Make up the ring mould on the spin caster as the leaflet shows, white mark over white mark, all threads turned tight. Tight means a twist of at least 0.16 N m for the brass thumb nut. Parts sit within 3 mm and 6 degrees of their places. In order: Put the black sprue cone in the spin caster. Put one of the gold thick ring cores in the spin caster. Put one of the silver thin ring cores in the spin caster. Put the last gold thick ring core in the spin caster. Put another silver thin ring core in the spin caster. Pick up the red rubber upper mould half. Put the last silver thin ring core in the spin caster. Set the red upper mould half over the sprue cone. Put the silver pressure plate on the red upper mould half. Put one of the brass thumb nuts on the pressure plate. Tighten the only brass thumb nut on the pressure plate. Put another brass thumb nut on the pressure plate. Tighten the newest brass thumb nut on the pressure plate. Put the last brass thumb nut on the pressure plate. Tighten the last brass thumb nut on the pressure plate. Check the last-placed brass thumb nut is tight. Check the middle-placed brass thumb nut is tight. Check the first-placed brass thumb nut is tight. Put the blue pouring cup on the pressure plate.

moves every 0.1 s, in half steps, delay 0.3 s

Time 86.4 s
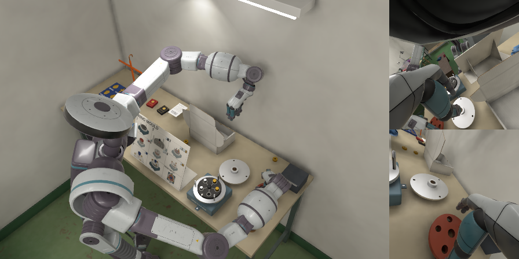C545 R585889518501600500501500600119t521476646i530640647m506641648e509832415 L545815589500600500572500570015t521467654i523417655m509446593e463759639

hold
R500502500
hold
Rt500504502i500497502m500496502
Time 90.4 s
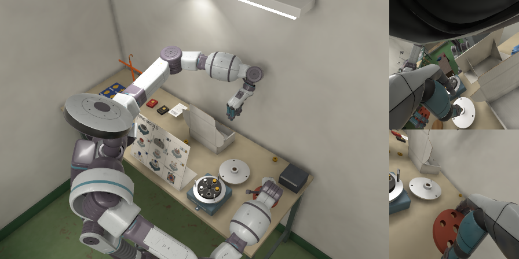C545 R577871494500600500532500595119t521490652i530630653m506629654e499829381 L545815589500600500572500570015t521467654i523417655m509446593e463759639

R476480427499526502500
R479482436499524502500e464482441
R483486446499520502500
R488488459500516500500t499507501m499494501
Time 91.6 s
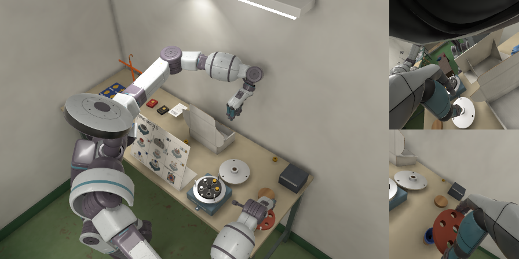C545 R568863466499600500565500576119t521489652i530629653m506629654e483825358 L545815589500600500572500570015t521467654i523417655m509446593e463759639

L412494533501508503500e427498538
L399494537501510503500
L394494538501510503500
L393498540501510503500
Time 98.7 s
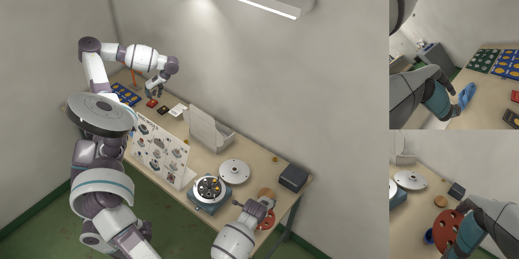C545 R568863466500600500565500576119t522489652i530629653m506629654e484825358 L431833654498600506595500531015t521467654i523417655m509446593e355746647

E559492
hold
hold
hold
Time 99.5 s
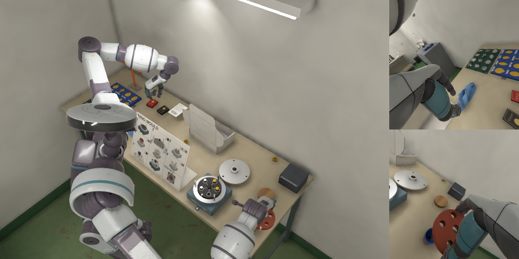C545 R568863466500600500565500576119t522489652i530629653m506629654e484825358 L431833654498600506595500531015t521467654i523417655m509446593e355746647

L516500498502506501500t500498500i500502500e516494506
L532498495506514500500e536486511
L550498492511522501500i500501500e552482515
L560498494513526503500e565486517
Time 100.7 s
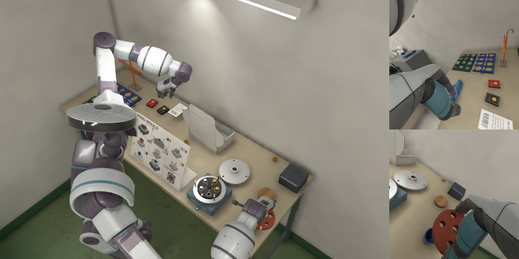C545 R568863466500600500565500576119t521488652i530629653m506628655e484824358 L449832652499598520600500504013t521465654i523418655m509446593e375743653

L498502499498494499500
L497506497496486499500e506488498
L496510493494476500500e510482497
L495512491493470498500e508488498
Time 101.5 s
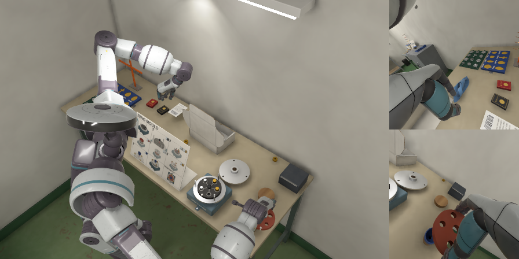C545 R569863466500600500565500576119t521488652i530629653m506628655e484824358 L448835649497599514596500527013t521465654i523418655m509446593e376741652

L494520487490464494500
L494520487490464494500
Rt500508501i499489503m500494501 L492522488490464492500
L491524490492464492500
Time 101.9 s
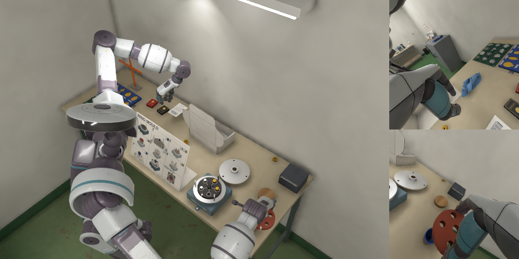C545 R568863466500600500565500576119t521488652i530629653m506628655e484824358 L447839646497600506585499552013t521465654i523418655m509446593e374740652

L490526488492464492500e473500493
L492528488493464491500e471502493
L492530488493464491500
L490534488493464491500
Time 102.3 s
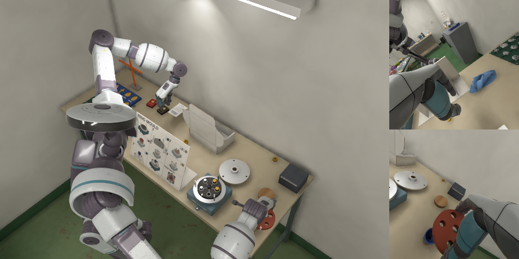C545 R568863466500600500565500576119t522489652i530630653m506629655e484824358 L446845643501600500568500573013t521465654i523418655m509446593e370739651

L490542486495464489500
L490550486495466489500
L490570488495468491500
L493588490497472490500
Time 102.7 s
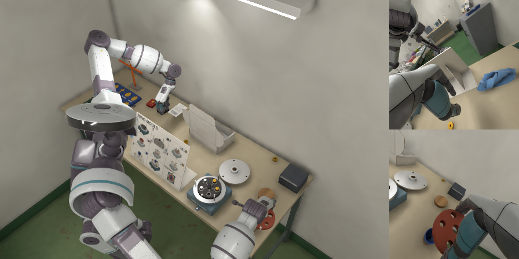C545 R568863466500600500565500576119t522489652i530629653m506629655e483824358 L444852640507600497546500589013t521465654i523418655m509446593e365737649

L496598495498484494500
L498596499
L498586501
L498570501
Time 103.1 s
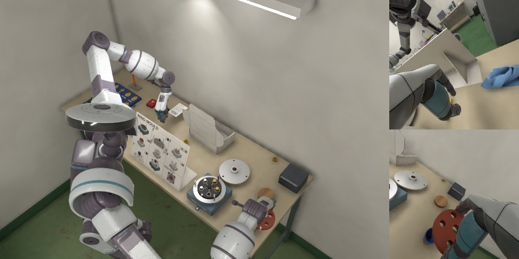C545 R568863466500600500565500576119t522489652i530629653m506629655e484824358 L443870638513599496527500596013t521465654i523418655m509446593e366742650

L499550498
Rt498507501i500488503 L499534498
L500516500
hold
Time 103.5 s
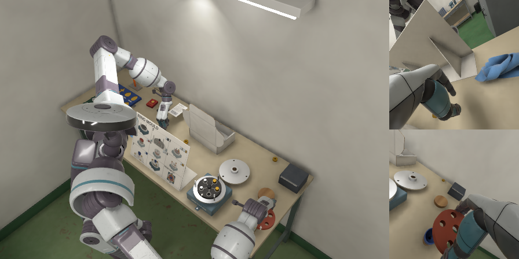C545 R568863466500600500565500576119t522489652i530629653m506629655e484824358 L443886638513599496528501596013t521465654i523418655m509446593e373750654

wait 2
Li500499500
Lt518492500i500491501m500501505
Lt549471490i500453496m498488537
Lt560449471i505427482m495436561
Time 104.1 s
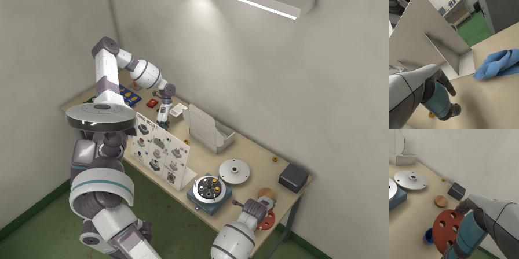C545 R568863466500600500565500576119t521489652i530629654m506628655e484824358 L443888638513599496528500596013t522465654i523418655m509446593e374751654

Lt542434453i512426467m495382535
Lt502434447i511457473m500387494
Li509482486
Lt489483486i505492492m503482486
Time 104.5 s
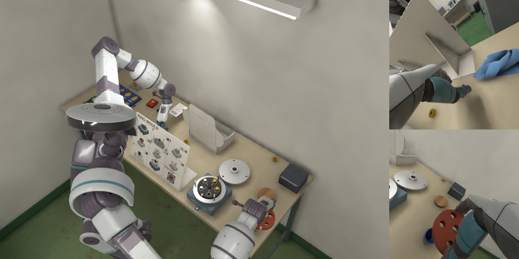C545 R568863466500600500565500576119t521489652i530629654m506628655e484824358 L443888638513599496528500596033t588415626i528345639m504379657e374751654

Lt496499501i503501501m501502501
Lt496510512i503515513m500560524
Lt487518519i503524520m501618499
Lt477524519i502527519m501615448
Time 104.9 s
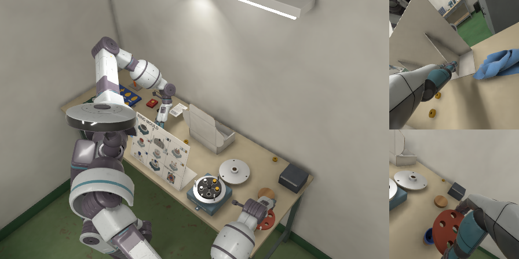C545 R568863466500600500565500576119t521489652i530629654m506628655e484824358 L443888638513599496528500596032t576375594i537326623m506318633e374751654

Lt474518511i501518511m500564431
Lt484511505i500512506
Lt493504500i500508504
Lt499503501m500500492
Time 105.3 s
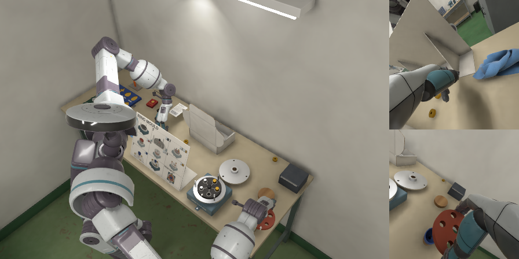C545 R568863466500600500565500576119t521489652i530629654m506628655e484824358 L443888638513599496528500596000t552398616i540356646m507450599e374751654

L498500501500498500500i500503501m500499494
L493500506501494504500t499502501
L489500513503490510500t499501500
L482500524505486517500m500500499
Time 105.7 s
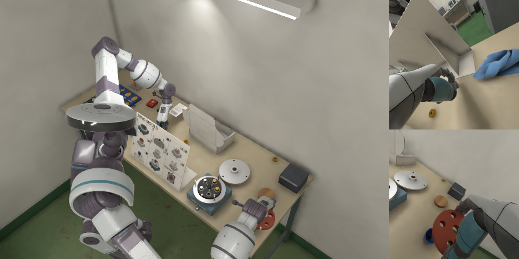C545 R568863466500600500565500576119t521489652i530629654m506628655e484824358 L443888638513599496527500596000t545403617i540364650m507451582e374751654

L478500531504482524500
L475502536505478526500
L473504539504478528500
L471504539502478531500
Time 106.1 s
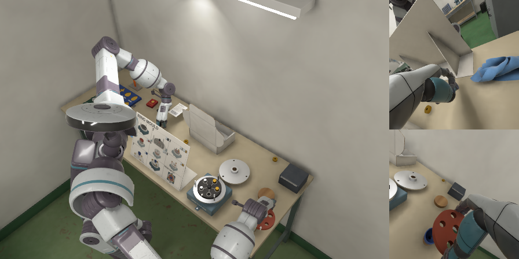C545 R568863466500600500565500576119t521489652i530629654m506628655e484824358 L439888643502600500517500599000t544404617i540364650m507450580e375750654

L473504539502476531500
L474506540502476529500
L472508541499478527500
L472508541497478528500
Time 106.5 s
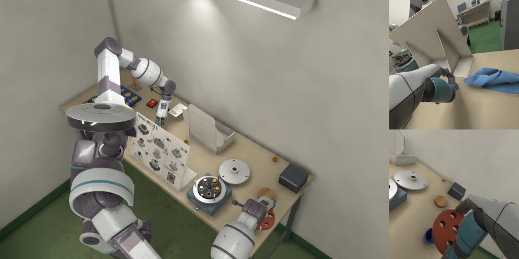C545 R568863466500600500565500576119t521489652i530629654m506628655e484824358 L432888651480598500500500600000t544404617i540364650m507450580e378753655

L470508542496476530500
L472510541496476530500
L471512543495478528500
L470514542493478527500
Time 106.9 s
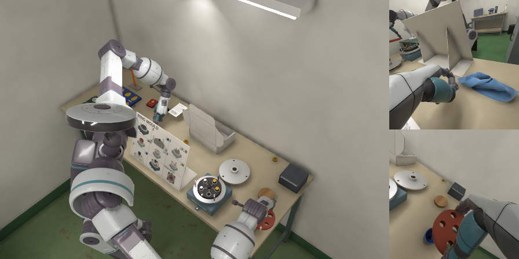C545 R568863466500600500565500576119t521489652i530629654m506628655e484824358 L425890660460592492482501598000t544404617i540364650m507450580e382758657

L470514542491478527500
L472514541491478527500
L473514539492480525500
L476514534493484521500
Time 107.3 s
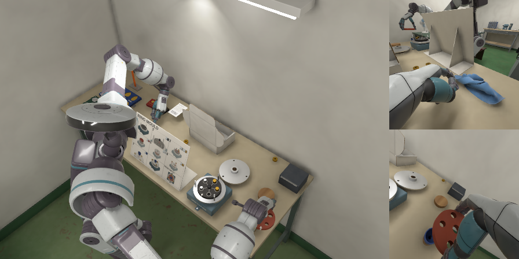C545 R568863466500600500565500576119t521489652i530629654m506628655e484824358 L419892668445581479465501594000t544404617i540364650m507450580e388768658

L480512526494486516500
L484508519495490512500
L489504513496494509500
hold
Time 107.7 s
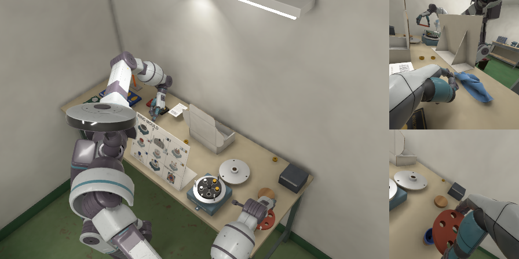C545 R568863466500600500565500576119t521489652i530629654m506628655e484824358 L413894675437570466453500588000t544404617i540364650m507450580e394779658

L498502501
hold
hold
hold
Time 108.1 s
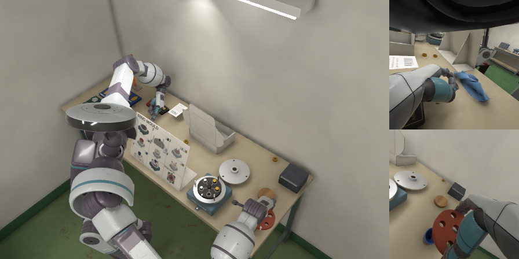C545 R568863466500600500565500576119t521489652i530629654m506628655e484824358 L412895677435566463450500587000t544404617i540364650m507450580e395782658

L497500497
L494500493
L493500490
L493500490
L493500491
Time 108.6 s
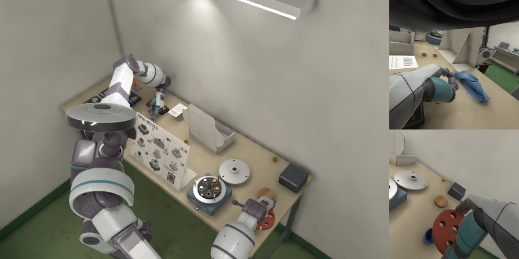C545 R568863466500600500565500576119t521489652i530629654m506628655e484824358 L411895676435567463450500587000t544404617i540364650m507450580e395781658

L493500491
L493500491498500501500
L493500491
L493500490
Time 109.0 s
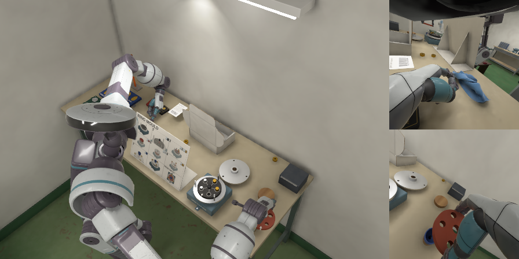C545 R568863466500600500565500576119t521489652i530629654m506628655e484824358 L410895674435567463450500587000t544404617i540364650m507450580e394780658

L493498490
L493500491
L493500491
L493500491
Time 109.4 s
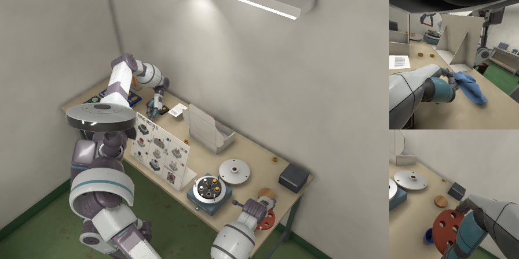C545 R568863466500600500565500576119t521489652i530629654m506628655e484824358 L408895672435566463451500587000t544404617i540364650m507450580e393778658

L492500492
L492500492
L493500491
L493500491
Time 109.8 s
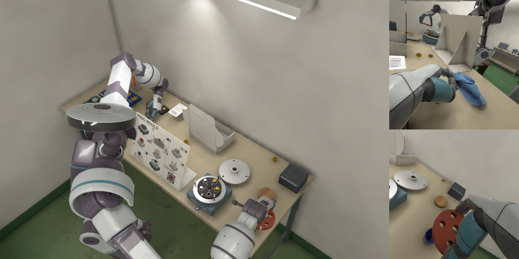C545 R568863466500600500565500576119t521489652i530629654m506628655e484824358 L407895670435566463450500587000t544404617i540364650m507450580e392777658

L491500490
L491500490
L493500490
L493500491
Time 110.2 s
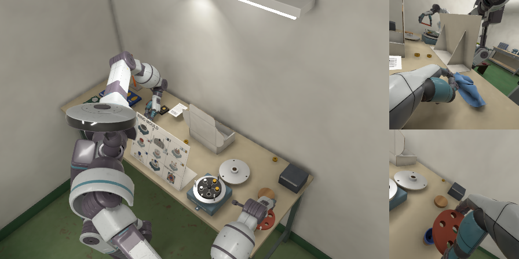C545 R568863466500600500565500576119t521489652i530629654m506628655e484824358 L405895668435566463450500587000t544404617i540364650m507450580e391775658

L493500491
L493502491
L493500491
L493500491
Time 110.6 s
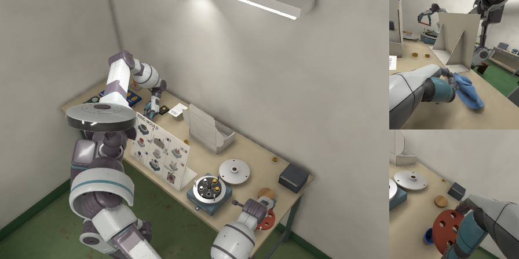C545 R568863466500600500565500576119t521489652i530629654m506628655e484824358 L404895666435566463451500587000t544404617i540364650m507450580e390773658

L493500491
L493502490
L493500491
L493500491
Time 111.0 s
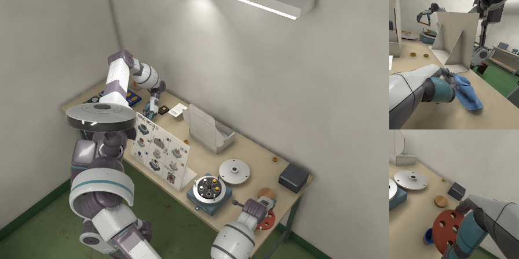C545 R568863466500600500565500576119t521489652i530629654m506628655e484824358 L402895664435566463450500587000t544404617i540364650m507450580e390772658

L492500492
L492500492
L492500492
L492500492
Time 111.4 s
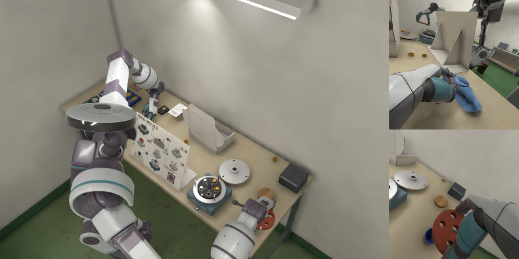C545 R568863466500600500565500576119t521489652i530629654m506628655e484824358 L401895662435566463450500587000t544404617i540364650m507450580e389771658

L493500491
L493500490
L491502490
L492502492
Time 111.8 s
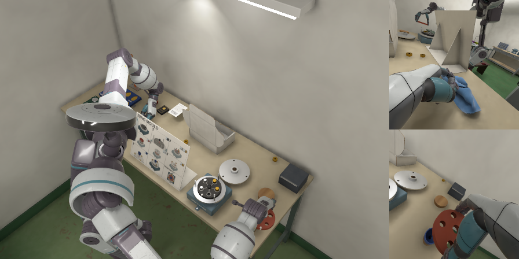C545 R568863466500600500565500576119t521489652i530629654m506628655e484824358 L399895660435566463450500587000t544404617i540364650m507450580e389769658

L493500491
L493500491
L493500491
L493500491
